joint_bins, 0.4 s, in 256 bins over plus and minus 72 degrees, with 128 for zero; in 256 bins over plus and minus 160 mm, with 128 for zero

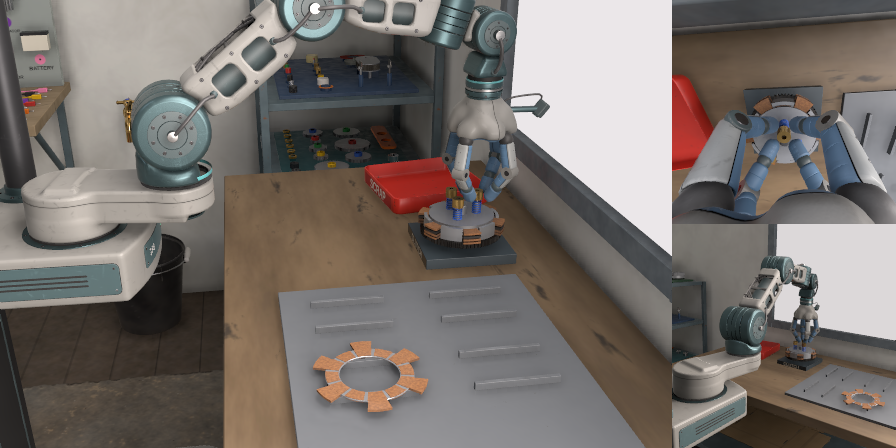R joints 7 -14 44 64 0 72 145, 714 45 111, 0 0 -100, -73 -68 0, 26, tips 0 -23 157, 23 0 158, 0 23 157, -23 0 158. Torso joints 534. Base. Camera 355 -1121 582, 9 91 -41, 99 -11 -2

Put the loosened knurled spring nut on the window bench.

129 127 128 128 128 128 122 2 128 134 128 120 128 128 128 122 128 136 128 128 128 128 128 128
